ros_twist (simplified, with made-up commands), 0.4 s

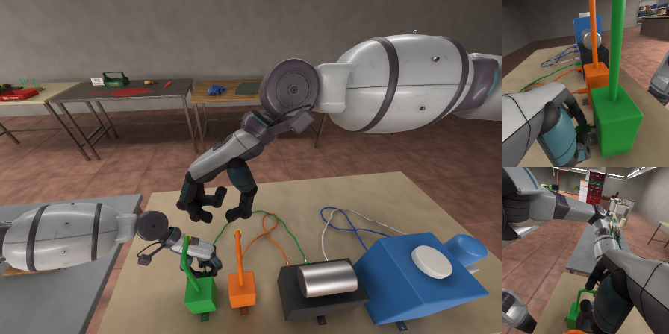R 322 25 1254, -38 4 -92, 9 100 0, 10, tips 24 37 134, 26 80 135, 9 55 93. L 356 116 882, -40 -6 -91, -14 99 0, 0, tips 20 -43 132, 27 -71 135, 9 -55 79. Base. Camera 129 -10 1547, 75 -9 -65, -11 -99 0

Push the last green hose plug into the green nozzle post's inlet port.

right_twist: {linear: {x: 0.000, y: 0.000, z: 0.000}, angular: {x: 0.00, y: 0.00, z: 0.00}}
right_gripper: {position: 0.010}
right_thumb: {thumb_x: 0.000, thumb_y: 0.000, thumb_z: 0.000}
right_index: {index_x: 0.000, index_y: 0.000, index_z: 0.000}
right_middle: {middle_x: 0.000, middle_y: 0.000, middle_z: 0.000}
left_twist: {linear: {x: -0.028, y: -0.002, z: -0.005}, angular: {x: 0.00, y: 0.00, z: 0.00}}
left_gripper: {position: 0.000}
left_thumb: {thumb_x: -0.002, thumb_y: 0.001, thumb_z: 0.002}
left_index: {index_x: 0.000, index_y: 0.000, index_z: 0.000}
left_middle: {middle_x: 0.000, middle_y: 0.000, middle_z: 0.000}
cmd_vel: {linear: {x: 0.001, y: 0.000}, angular: {z: 0.000}}
